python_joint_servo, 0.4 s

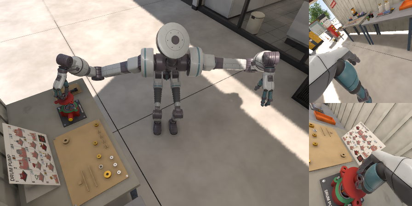R joints 8 61 81 110 66 -100 4, 402 -794 189, 8 -6 -100, 91 -40 9, 21, tips 23 37 153, 33 79 154, 9 80 154. L joints 8 79 71 118 88 -97 17, 508 568 259, 0 0 -100, -100 0 0, 119, tips 21 14 152, 30 -130 154, 6 -130 154. Torso joints 270. Base. Camera 1401 -158 1230, -66 1 -75, 2 100 0
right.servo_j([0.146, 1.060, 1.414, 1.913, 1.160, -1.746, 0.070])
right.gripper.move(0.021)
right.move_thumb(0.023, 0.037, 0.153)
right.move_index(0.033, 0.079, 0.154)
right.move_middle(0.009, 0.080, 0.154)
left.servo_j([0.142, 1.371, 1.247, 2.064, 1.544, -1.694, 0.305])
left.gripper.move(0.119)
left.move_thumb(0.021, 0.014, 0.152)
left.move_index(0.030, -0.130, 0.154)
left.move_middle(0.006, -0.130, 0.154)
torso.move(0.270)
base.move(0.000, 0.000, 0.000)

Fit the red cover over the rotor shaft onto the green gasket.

right.servo_j([0.145, 1.047, 1.409, 1.922, 1.156, -1.739, 0.068])
right.gripper.move(0.006)
right.move_thumb(0.027, 0.074, 0.139)
right.move_index(0.030, 0.060, 0.147)
right.move_middle(0.007, 0.061, 0.144)
left.servo_j([0.142, 1.369, 1.247, 2.063, 1.543, -1.695, 0.303])
